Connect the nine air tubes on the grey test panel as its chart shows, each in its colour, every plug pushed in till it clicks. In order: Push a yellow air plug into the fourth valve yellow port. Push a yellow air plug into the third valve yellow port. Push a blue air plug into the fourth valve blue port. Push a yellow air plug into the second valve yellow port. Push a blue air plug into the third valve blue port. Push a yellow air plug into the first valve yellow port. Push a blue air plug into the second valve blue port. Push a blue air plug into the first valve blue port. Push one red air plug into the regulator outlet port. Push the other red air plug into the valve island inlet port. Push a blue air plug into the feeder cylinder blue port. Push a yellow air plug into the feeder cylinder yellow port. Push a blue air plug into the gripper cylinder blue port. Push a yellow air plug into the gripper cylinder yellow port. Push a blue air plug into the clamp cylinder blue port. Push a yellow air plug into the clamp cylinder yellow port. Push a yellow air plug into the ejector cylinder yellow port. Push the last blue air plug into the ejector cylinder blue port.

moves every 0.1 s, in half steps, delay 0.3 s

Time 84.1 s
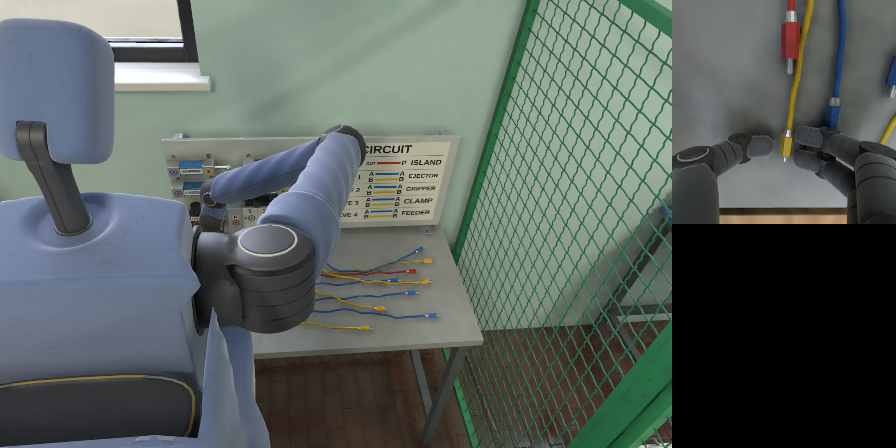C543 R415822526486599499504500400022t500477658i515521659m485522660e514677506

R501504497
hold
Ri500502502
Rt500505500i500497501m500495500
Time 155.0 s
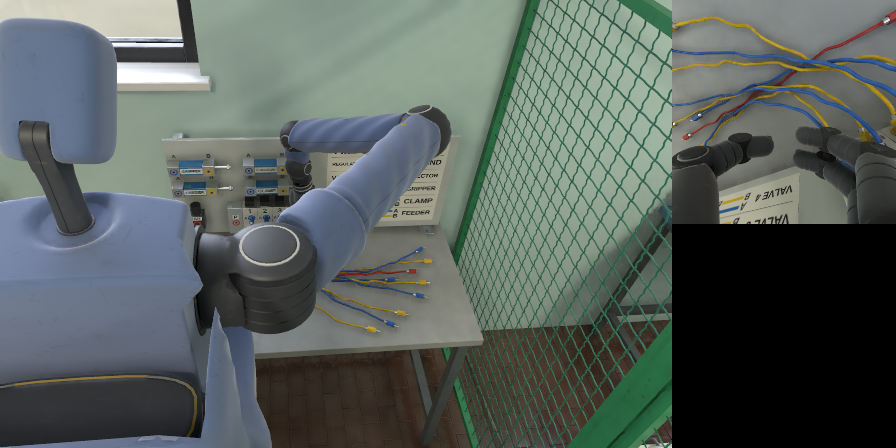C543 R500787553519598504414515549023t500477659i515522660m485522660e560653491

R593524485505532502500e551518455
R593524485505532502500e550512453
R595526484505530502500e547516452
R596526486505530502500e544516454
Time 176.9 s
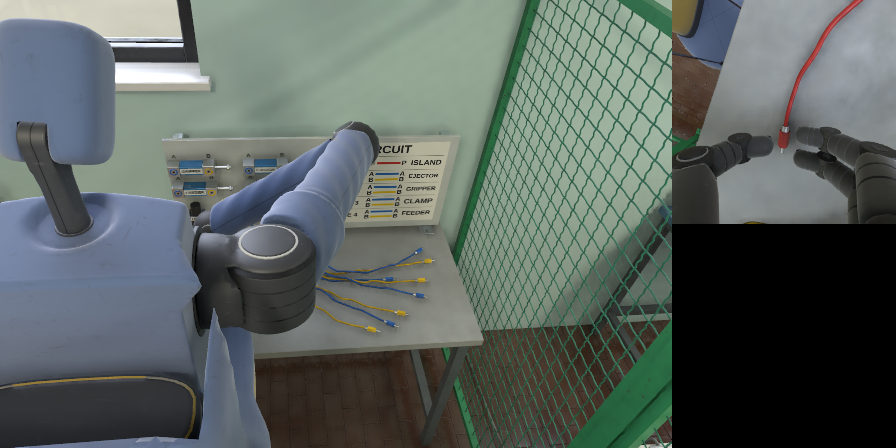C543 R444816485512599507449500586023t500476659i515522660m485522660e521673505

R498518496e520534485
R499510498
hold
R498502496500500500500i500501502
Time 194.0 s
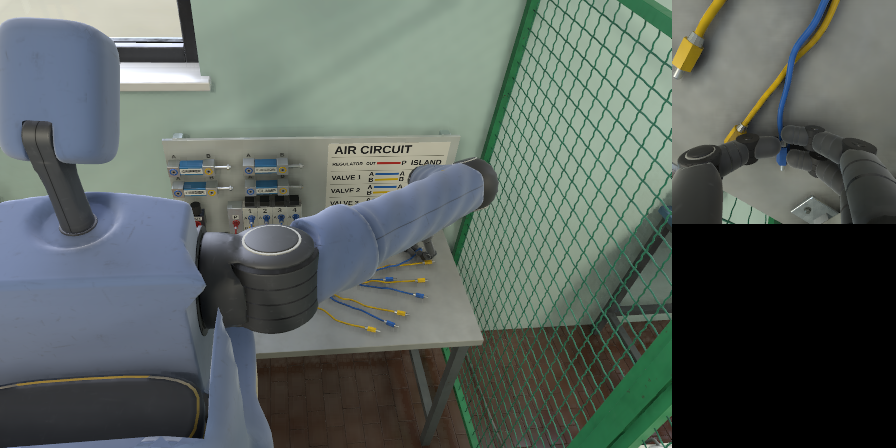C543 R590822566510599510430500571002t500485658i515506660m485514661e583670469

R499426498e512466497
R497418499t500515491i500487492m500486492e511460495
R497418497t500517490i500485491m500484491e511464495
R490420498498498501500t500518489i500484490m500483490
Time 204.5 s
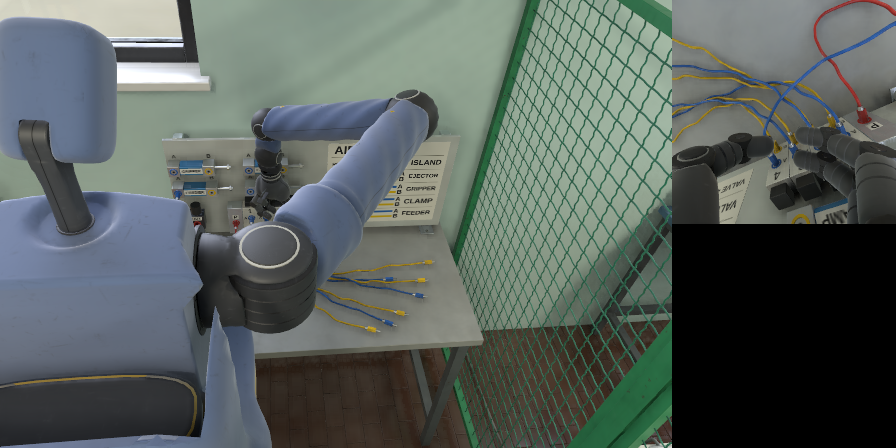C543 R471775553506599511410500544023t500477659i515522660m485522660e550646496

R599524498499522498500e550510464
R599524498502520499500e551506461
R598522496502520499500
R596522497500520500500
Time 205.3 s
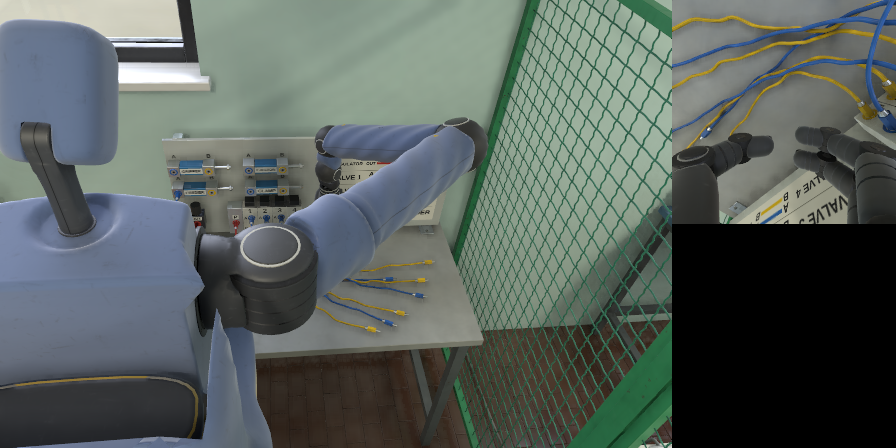C543 R516787553509599509429500570023t500477659i515522660m485522660e575652479

R598524496502522499500e530514468
R597522499502520499500e526514470
R599524498502520499500e520516476
R598522496501520497500
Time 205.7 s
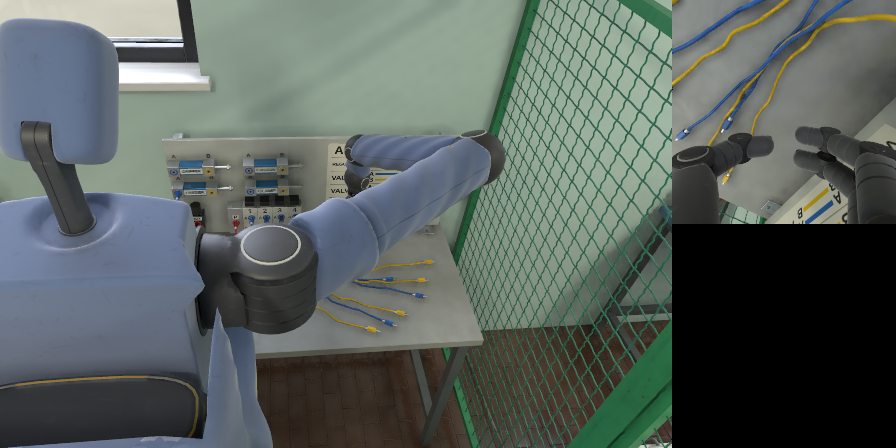C543 R539794553511599507441501581023t500477659i515522660m485522660e584654472

R598524496501520497500
R597522499502520499500
R597522499502520499500e508518488
R596522497502520499500e504518494
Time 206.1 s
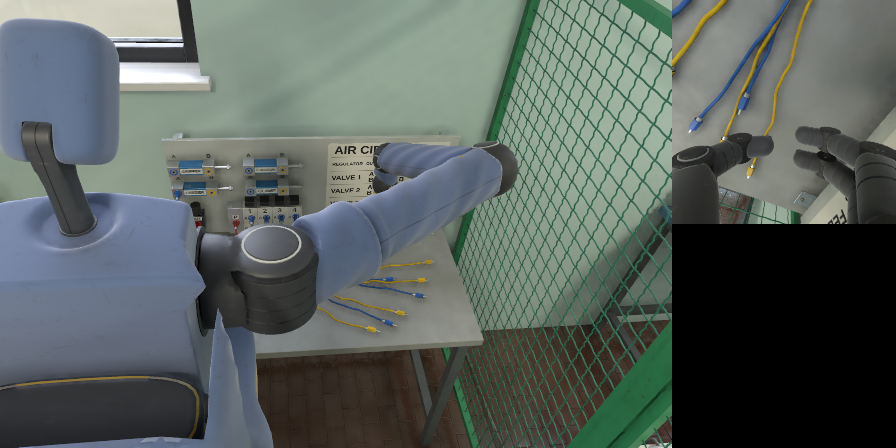C543 R561800553513599506455501589023t500477659i515522660m485522660e589657465

R588520498502520499500e499520498
R581518497501518497500
R561512496501512497500
R538506497502508499500
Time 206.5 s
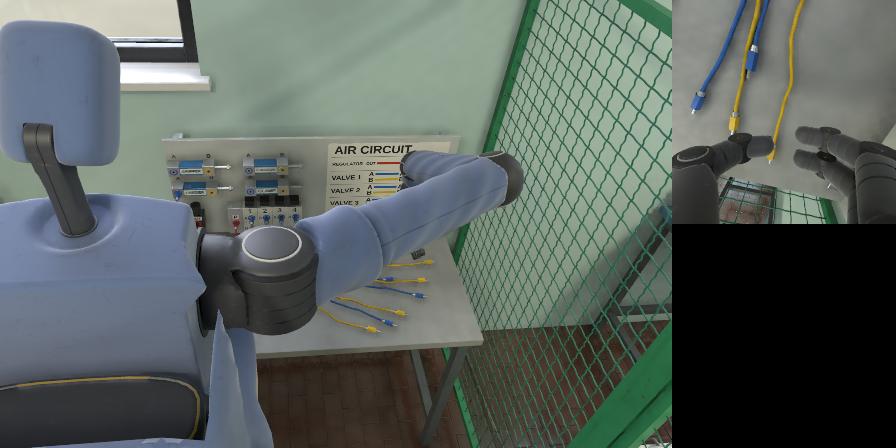C543 R584806554513599504470500595023t500477659i515522660m485522660e592660461

R518500497
hold
hold
hold
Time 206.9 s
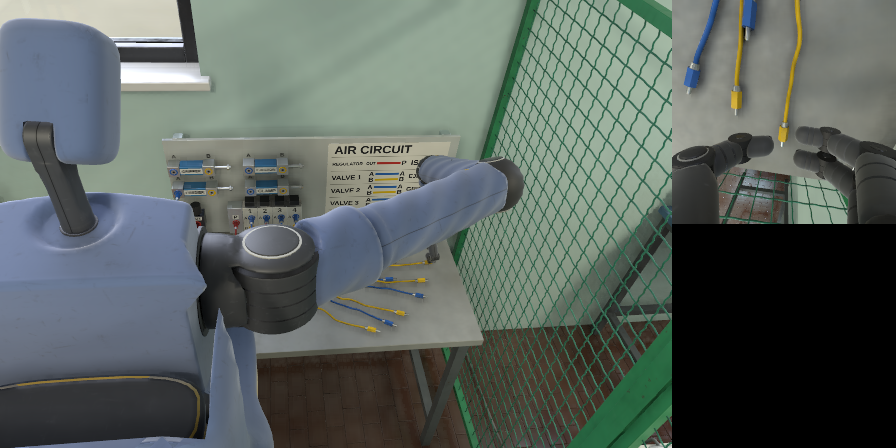C543 R596809554514599503478500598023t500477659i515522660m485522660e593663460

R499510498
R500526500
R500534500
R498536501500502500500
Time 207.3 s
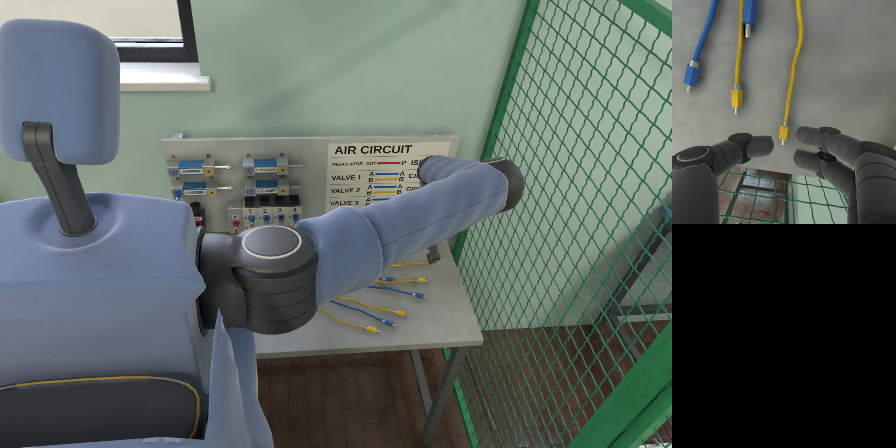C543 R596810554514599503478500598023t500477659i515522660m485522660e593663460

R497532499
R498524496e480520519
R498520496
R497516499
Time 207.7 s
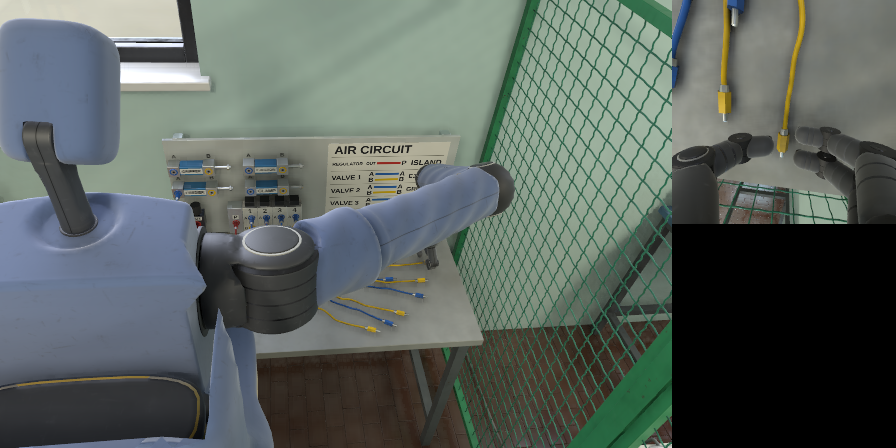C543 R596818555514599503479500598023t500477659i515522660m485522660e590668463

R498510496
R500504494
hold
Ri500501503
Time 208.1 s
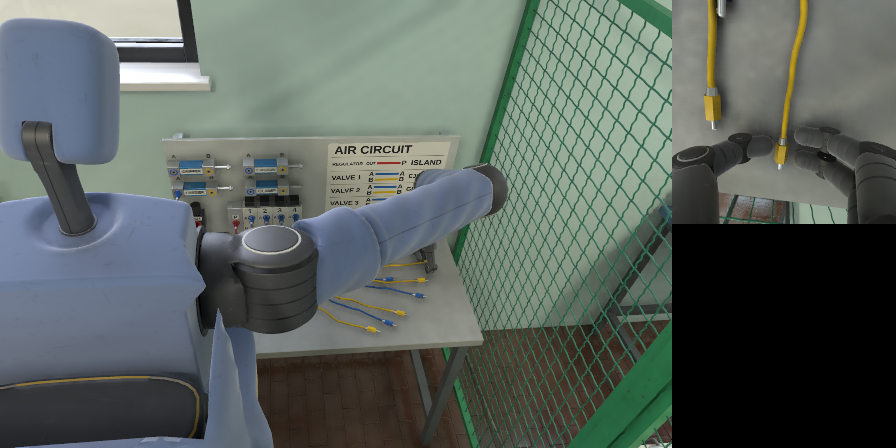C543 R596823555514599503479500598022t500477659i515521658m485522660e588670464

Rt500503500i500498502m500496500
R500502494t500504500i500497502m500495500
R500500494t500504500
Rt500503500i500497502m500495500
Rt500503500i500497502m500495500
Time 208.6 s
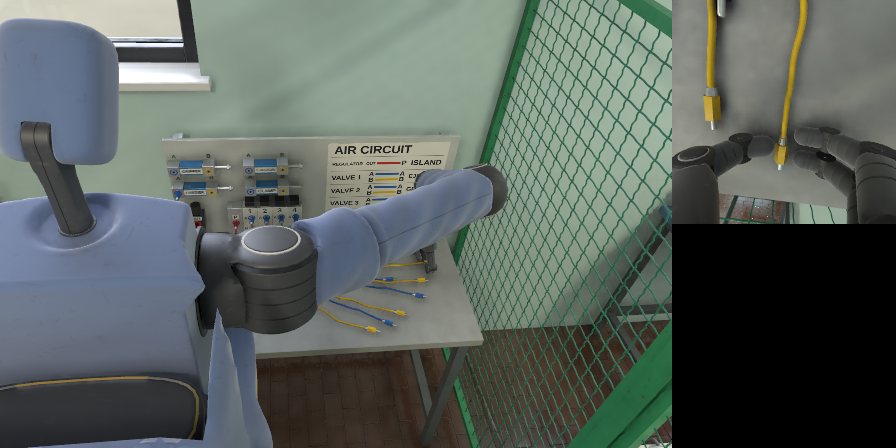C543 R596823555513599503479500598019t500478658i515520658m485520660e588671464

Rt500503500m500495500
Rt500500501i500497502m500495500
Rt500498500i500497502m500501500
R500500496i500497502
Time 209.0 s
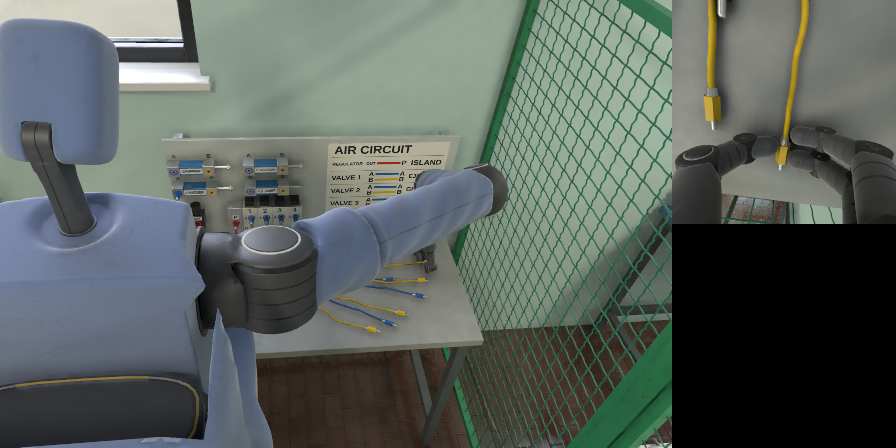C543 R596823555513599503479500598010t500482658i515516658m485515660e588670464

Ri500496502
Ri500496501
R500500494i500496501
Ri500496501
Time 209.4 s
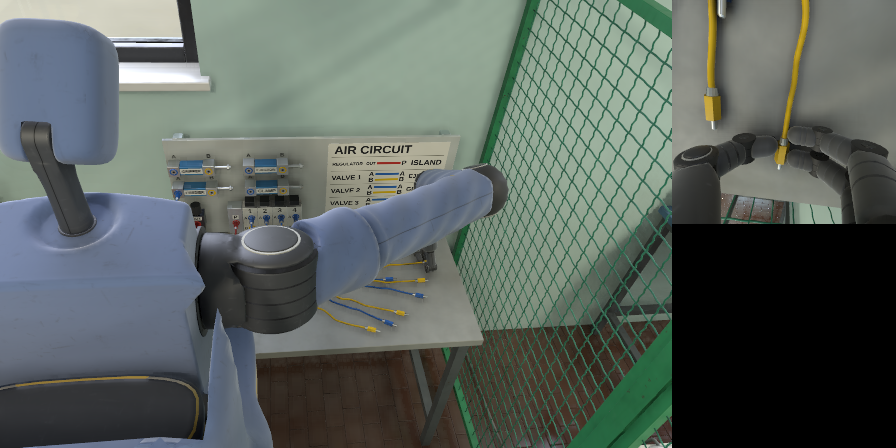C543 R596823555513599503479500598010t500481659i515513659m485515660e588670464

hold
Ri500496501
Rt500502500i500501501
Rt500505498i500499500m500497499
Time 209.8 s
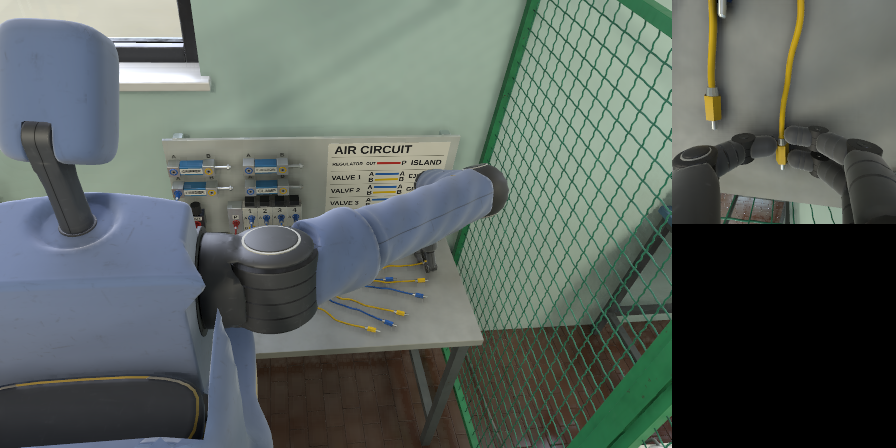C543 R596823555513599503479500598009t500480659i515509659m485515660e588670464

R500498496
R498482496
R498460496
R499436498t500504499i500497499m500497499
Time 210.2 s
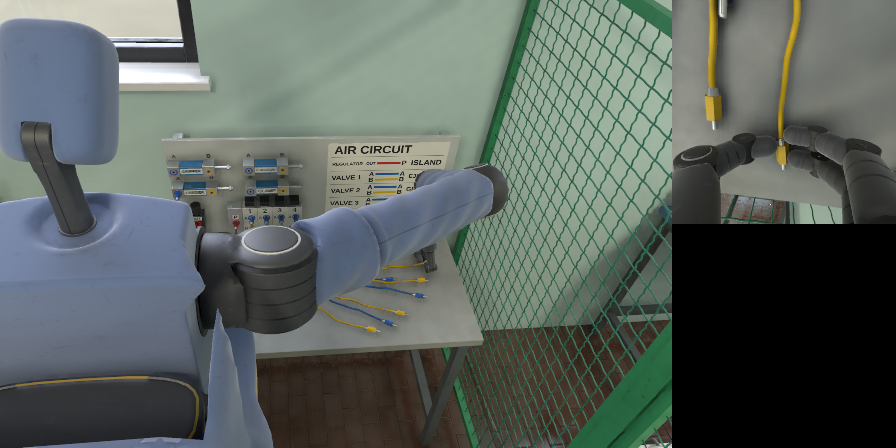C543 R596823554513599503479500598008t500481659i515508659m485515660e588670464

R497422497
R497416497t500504498i500496498m500496498e512462493
R495418498t500505498i500495497
R487420499498496501500m500495498
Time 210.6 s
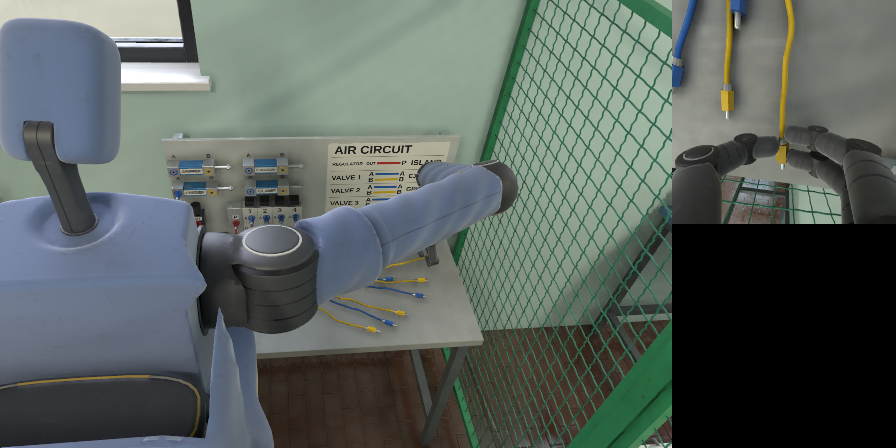C543 R597813554514599503479500598006t500483658i515509660m485514660e591666462

R472424496498494501500t500506498i500494497
R451434492497490499500t500506497m500494497
R427444491497482499500i500493496
R407460491498478501500t500507497m500493497e492480512
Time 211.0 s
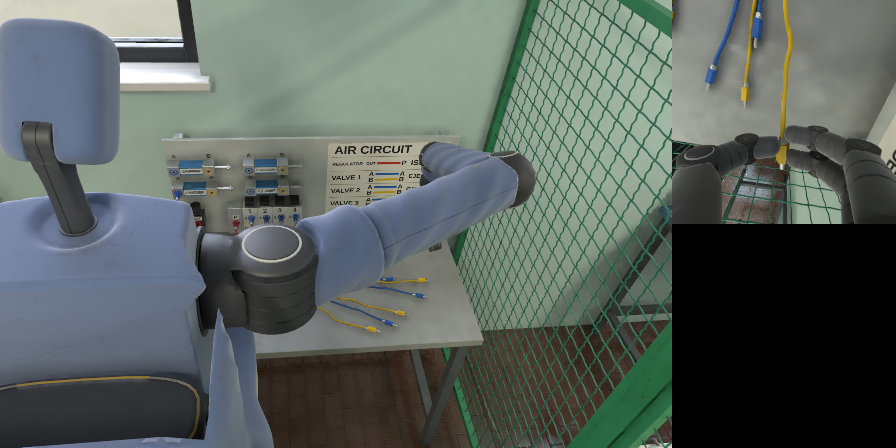C543 R594795554514599504477499597005t500484658i515509661m485514660e596657457

R398474490500476500500i500492496
R394480490500476500500t500508496m500493496
R393484488498476501500t500509496i500491496m500492496
R393482488498474501500t500509495i500491495e479496528
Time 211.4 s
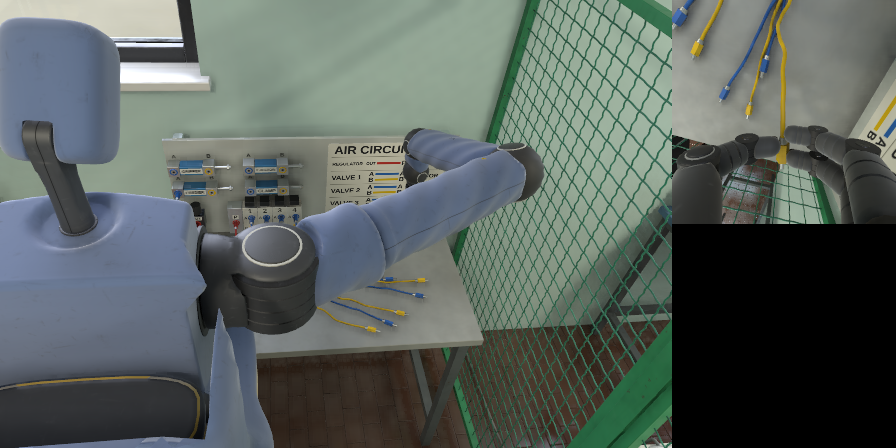C543 R577785552513599506463500593005t500484658i515509661m485514660e598651456

R393480488498474501500t500510495m500491496e476494532
R393480488498476501500i500490494m500490495e474492532
R393482488498476501500
R393482488498474501500t500511494i500489494
